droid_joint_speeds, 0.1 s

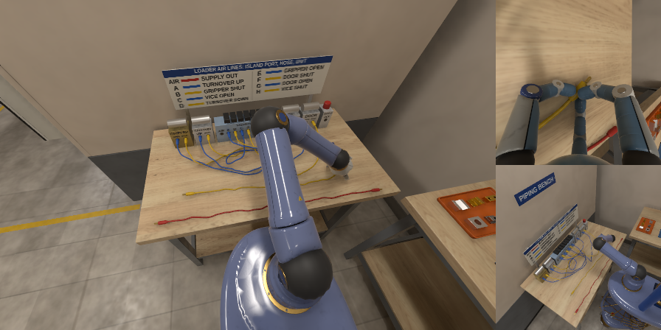R joints -7 62 -60 119 -53 -29 162, 435 -402 14, 30 -57 -77, -59 -74 31, 7, tips 0 -13 136, 7 4 131, -10 10 136. Torso joints 542. Base. Head -12 52. Camera 14 135 709, 60 -13 -79, -21 -98 0

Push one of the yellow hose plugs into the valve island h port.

[0.00, 0.00, 0.00, 0.00, 0.00, 0.00, 0.00, 1.00, 0.000, -0.022, 0.015, 0.000, 0.000, 0.000, -0.015, 0.019, 0.015, 0.000, 0.000, 0.000, 0.00, 0.00, 0.00]
